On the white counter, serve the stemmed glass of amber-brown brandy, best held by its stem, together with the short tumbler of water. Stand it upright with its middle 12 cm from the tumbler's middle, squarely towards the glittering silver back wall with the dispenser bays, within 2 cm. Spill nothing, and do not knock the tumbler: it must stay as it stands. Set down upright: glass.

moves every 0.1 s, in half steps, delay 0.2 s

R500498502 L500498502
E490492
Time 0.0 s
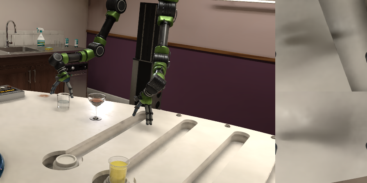C515 R383641726496600492403498526126t500425646i512574647m488574647e427571799 L517641645489599490443502582126t500575645i512426647m488426647e542569720

E464472
E433448
E410430
E406427
E424441
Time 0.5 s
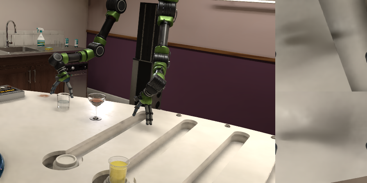C515 R383641726496600492403498526126t500425646i512574647m488574647e427571798 L517641645489599490443502582126t500575645i512426647m488426647e542568720

hold
hold
hold
hold
hold
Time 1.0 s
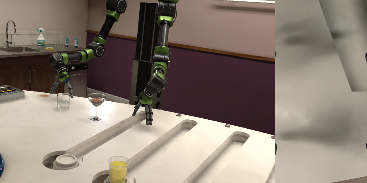C515 R383641726496600492403498526126t500425646i512574647m488574647e427571798 L517641645489599490443502582126t500575645i512426647m488426647e542568720

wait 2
R503498501496500501500t500506500i500494500m500494500 L503496501
R506496498491502501500t500512500i500488500m500488500 L505494497497498499500
R512492492483504504500t500511500i500489500m500489500 L509490489496496501500
R517488486477504506500t500511499i500490499m500490499 L513484484493496500500
R526482477470506509500t500511499i500490499m500490499 L520478476491494501500
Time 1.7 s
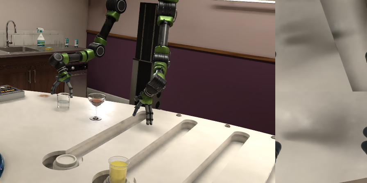C515 R384640726495599489404498527113t500434646i512564647m488564647e427571799 L518640644489599490442502582126t500575645i512426647m488426647e542568720

R533476470464506511500t500511500i500489500m500489500 L525472469488492501500
R537468462459506514500t500512500i500488500m500488500 L532466461487490499500
R541462457456508513500t500513500i500487500m500487500 L537460455486490500500
R542458452456508513500t500512500i500488500m500488500 L543452449483488500500
R545456449457508515500t500512500i500488500m500488500 L546446447483488500500
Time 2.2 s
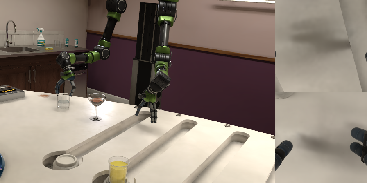C515 R389636719487594468405498531084t500449646i512550647m488550647e436576808 L522636638490598483438507578126t500575645i512426647m488426647e544568719

R545452445457510515500t500512500i500488500m500488500 L547442446483488500500
R546450444457510515500t500501500i500499500m500499500 L549440447483488500500
R547448441457510515500t500509498i500493499m500493499 L550438449483488500500
R549448440457512515500t500504500i500497500m500497500 L549438452483490500500
R552446438457514515500t500505500i500495500m500495500 L549436454484490501500
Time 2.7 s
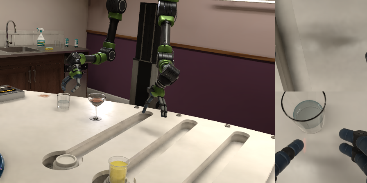C515 R399626706474577441408498538051t500466646i512534647m488534647e447580817 L532624625492595470432517571126t500575645i512426647m488426647e548566716

R552446435457514515500t500505500i500496500m500496500 L549434454486490500500
R553448437460514516500t500517495i500486497m500486497 L550432456486490500500
R552452438461516514500t500504500i500497500m500497500 L551430458484492499500
R554454441464518515500t500495502i500502501m500502501 L549430459484492499500
R555454443466520514500t500490503 L549430462486492500500
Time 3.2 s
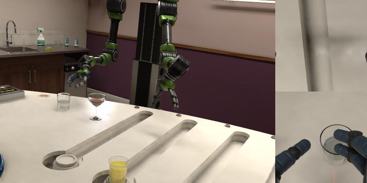C515 R411613689458548423413501549026t500480643i512523645m488523645e452581821 L544609612494590457426525562126t500575645i512426647m488426647e552563712

R557456446467520513500t500494501 L550428463486492500500
R559460448469520512500 L551428465487492499500
R562462453472522512500 L551428465487492499500
R563460454475524513500 L549428466487492499500
R568460458476524511500 L551426468487492499500
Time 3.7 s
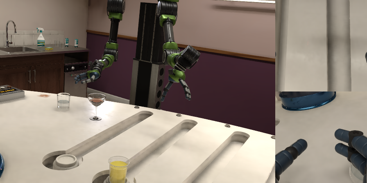C515 R422604677444526422420506560039t500471646i512528647m488528647e454580817 L555595604497585448423531555126t500575645i512426647m488426647e557559707

R573458462479526512500 L550426470486494497500
R577456467482530510500 L550424470486494497500
R581454469485532510500 L550424473487494499500
R586450473488532508500 L550422473487494499500
R591446474490534507500 L550422473487492499500
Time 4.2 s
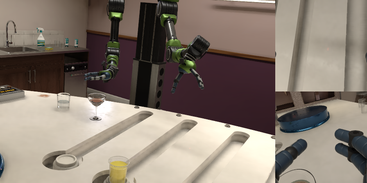C515 R438594666426506433434511574040t500471646i512528647m488528647e458577804 L567577595501579439420537547126t500575645i512426647m488426647e562553702

R596436478496536505500 L550424473487492499500
R598428481499538503500 L548424474486494497500
R599418485506540501500 L547426477486494497500
R596412488511538498500 L544428479487494499500
R585410490514534495500 L541434482490494500500
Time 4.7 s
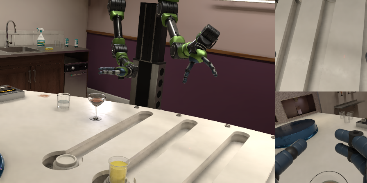C515 R459580661410499456456512589040t500471646i512528647m488528647e471568784 L578561588505573432418542539126t500575645i512426647m488426647e567546697

R570414493514530493500 L534444486490494500500
R553424495514524493500 L526454489492496498500
R539436497513518491500 L519462492492496498500
R523454499510510493500 L514472495
R514468500507506495500 L509482499
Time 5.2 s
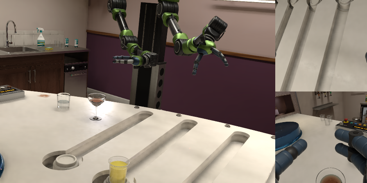C515 R475563658403505478478503598040t500471646i512528647m488528647e487549766 L587548583508568427417545532126t500575645i512426647m488426647e571540693

R504482502
hold
R499496506 L501496504
hold
hold
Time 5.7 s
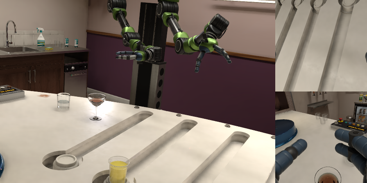C515 R478558658402509482482500598040t500471646i512528647m488528647e491542762 L589546582509567426417546531126t500575645i512426647m488426647e573538692

hold
hold
R496496508 L497494507
R497496509 L497494509
hold
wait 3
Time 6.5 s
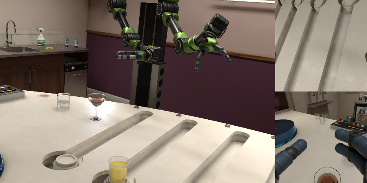C515 R478557658402509482482500598040t500471646i512528647m488528647e490543763 L588545583509567426417546531126t500575645i512426647m488426647e573538693

R498498504 L499498503
R499504506e503498493 L499504503e501504497
R499514506e503508493 L499512503e501512497
R499524506e503520493 L499524506e501524497
R498534504e503528493 L499532506e501534497
R498542504e503536493 L501542504e501542497
R498550504e503540493 L499550503e502548499
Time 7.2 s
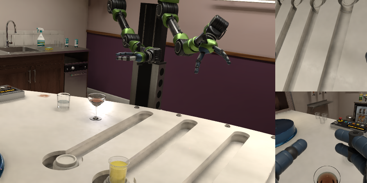C515 R478560658402509482482500598040t500471646i512528647m488528647e491546763 L588548583509567426417546531126t500575645i512426647m488426647e573541693

R499558506e503540493 L499558503e500552500
R499558506e503540493 L498558504e500550500
R499552506e503540493 L498552504e500548500
R499548506e503540493 L499548506e501546497
R499544506e503540493 L499544506e501544497
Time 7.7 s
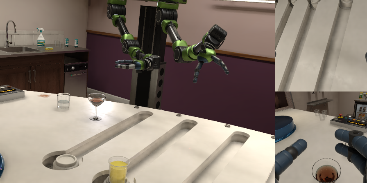C515 R478572658402508482482500598040t500471646i512528647m488528647e491556763 L588560583509567426417546531126t500575645i512426647m488426647e572552693

R499544506e503540493 L501544504e501544497
R498544504e501540494 L499544503e501544497
R498548504e503540493 L499546503e501546497
R498546504e501542494 L498546504e501546497
R499544506e502542496 L498544504e501546497
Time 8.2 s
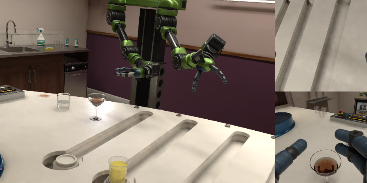C515 R478583658402509482482500598040t500471646i512528647m488528647e491566763 L588571583509567426417546531126t500575645i512426647m488426647e572563693

R499544506e502542496 L499544506e501544497
R499544506e502540496 L501542504e501544497
R498548504e503538493 L501546504e502546499
R498548504e503540493 L499546503e501546497
R498546504e503542493 L499546503e501546497
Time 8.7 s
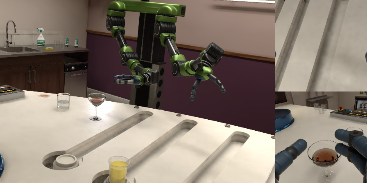C515 R478594658402509482482500598040t500471646i512528647m488528647e491577763 L588581583509567426417546531126t500575645i512426647m488426647e572573693

R499546506e502542496 L499548503e501546497
R499546506e502540496 L498546504e501546497
R499544506e502540496 L499544506e501544497
R499542506e503540493 L499540506e501544497
R498544504e503540493 L499542503e501544497
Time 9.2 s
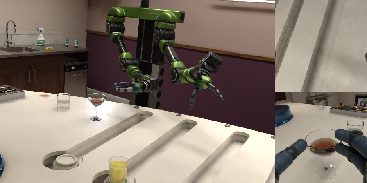C515 R478605658402509482482500598040t500471646i512528647m488528647e491588763 L588593583509567426417546531126t500575645i512426647m488426647e572584693

R498546504e503540493 L499544503e501546497
R499546503e503540493 L499546503e501546497
R499546503e502542496 L499546503e501546497
R499546506e502544496 L499546503e501546497
R499546506e502542496 L499546503e502546499
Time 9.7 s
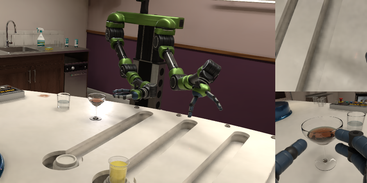C515 R478615658402509482482500598040t500471646i512528647m488528647e491599763 L588603583509567426417546531126t500575645i512426647m488426647e572595693

R499546506e502540496 L501546504e502546499
R498544504e503540493 L499544506e502546499
R498542504e502542496 L499540503e501544497
R498536504e502544496 L499534503e501542494
R499528503e502538496 L499526503e501534494
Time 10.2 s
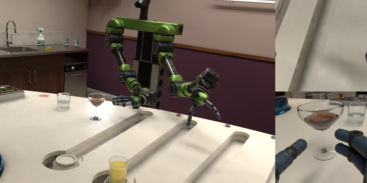C515 R478626658402509482482500598040t500471646i512528647m488528647e491610763 L588614583509567426417546531126t500575645i512426647m488426647e573606693

R499516503e502524496 L498518504e502524496
R499506506
R499500506
R499500506
hold
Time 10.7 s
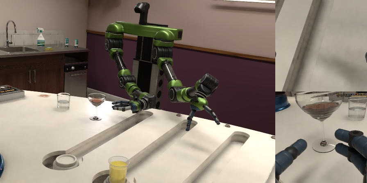C515 R478632658402509482482500598040t500471646i512528647m488528647e491618763 L588620583509567426417546531126t500575645i512426647m488426647e573613692

hold
R491502501t500505500i500495500m500495500
R481504501
R460508498t500505500i500495500m500495500
R443512495t500501500i500499500m500499500
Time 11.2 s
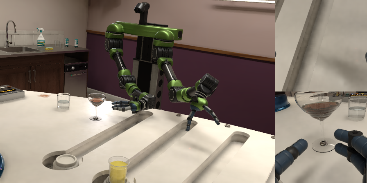C515 R478632658402509482482500598038t500472646i512527647m488527647e490618763 L588620583509567426417546531126t500575645i512426647m488426647e573613692

R426514491t500509497i500493498m500493498
R416514490t500503500i500497500m500497500
R417510489t500508497i500493498m500493498
R426508491t500498501i500501501m500501501
R442504494
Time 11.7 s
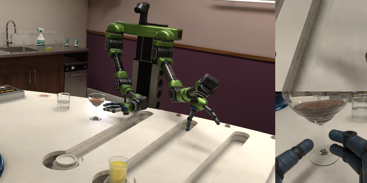C515 R465635656402509482482500598022t500481644i512519646m488519646e484623764 L588620583509567426417546531126t500575645i512426647m488426647e573613692

R462502497
R481500501
hold
hold
hold
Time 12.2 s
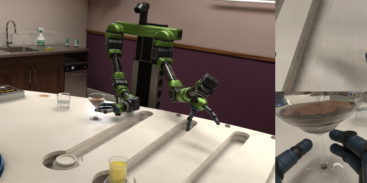C515 R453637654402509482482500598024t500479645i512520647m488520647e478625764 L588620583509567426417546531126t500575645i512426647m488426647e573613692

hold
hold
R499498503
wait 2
Rt500503500i500496500m500496500
Rt500504500i500495500m500495500
Rt500504500i500495500m500495500
R501498504t500504500i500495500m500495500
Rt500504500i500495500m500495500
Rt500504501i500495500m500495500
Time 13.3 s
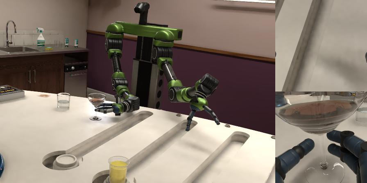C515 R453637654402509482482500598018t500482645i512517647m488517647e478625764 L588620583509567426417546531126t500575645i512426647m488426647e573613692

Rt500504501i500494500m500494500
Rt500505500i500494500m500494500
Rt500506500i500500499m500494500
Rt500505498i500497498m500497498
Rt500510495i500492496m500493496
